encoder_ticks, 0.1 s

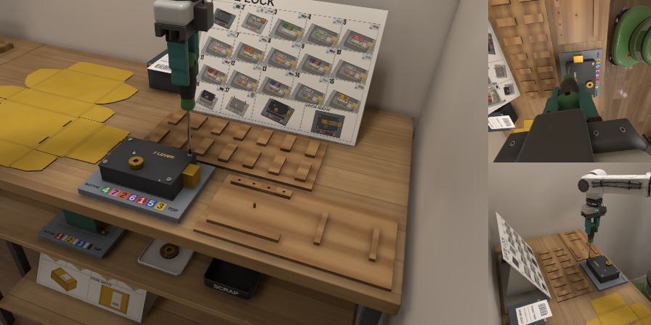R joints -65 82 102 115 -78 -82 29, 696 42 1078, 0 0 -100, -99 -15 0, 31. Torso joints 609. Base. Camera 155 -299 1368, 74 31 -60, 41 -91 4
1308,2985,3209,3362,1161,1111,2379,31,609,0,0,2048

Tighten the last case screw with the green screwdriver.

1310,2990,3216,3362,1164,1116,2699,22,608,0,0,2048
